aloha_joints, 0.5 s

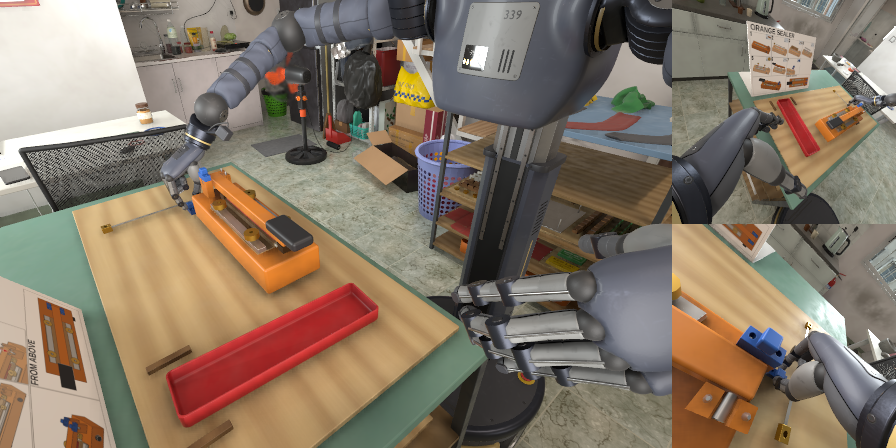R joints 71 68 -97 86 62 -32 35, 580 -433 34, 0 0 -100, 100 0 0, 2, tips 16 34 124, 16 58 126, 7 45 62, -10 43 56, -22 42 51. L joints 34 50 -7 87 101 -89 20, 517 297 255, -36 -74 -57, -93 31 18, 96, tips 15 12 123, 21 -106 124, 4 -106 125, -13 -107 122, -28 -104 102. Torso joints 729. Base. Camera 766 371 441, -51 -67 -54, -78 63 -3
[0.598, 0.873, -0.115, 1.511, 1.770, -1.558, 0.354, 1.00, 0.015, 0.012, 0.123, 0.021, -0.106, 0.124, 0.004, -0.106, 0.125, -0.013, -0.107, 0.122, -0.028, -0.104, 0.102, 1.241, 1.186, -1.691, 1.498, 1.077, -0.551, 0.619, 0.02, 0.016, 0.034, 0.124, 0.016, 0.058, 0.126, 0.007, 0.045, 0.062, -0.010, 0.043, 0.056, -0.022, 0.042, 0.051, 0.729, 0.000, 0.000, 0.000]

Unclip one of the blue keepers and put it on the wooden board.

[0.598, 0.873, -0.115, 1.512, 1.770, -1.558, 0.354, 1.00, 0.015, 0.012, 0.123, 0.021, -0.106, 0.124, 0.004, -0.106, 0.125, -0.013, -0.107, 0.122, -0.028, -0.104, 0.102, 1.240, 1.187, -1.691, 1.499, 1.077, -0.551, 0.619, 0.07, 0.016, 0.031, 0.124, 0.016, 0.062, 0.126, 0.006, 0.045, 0.062, -0.010, 0.044, 0.056, -0.022, 0.042, 0.051, 0.729, 0.000, 0.000, 0.000]
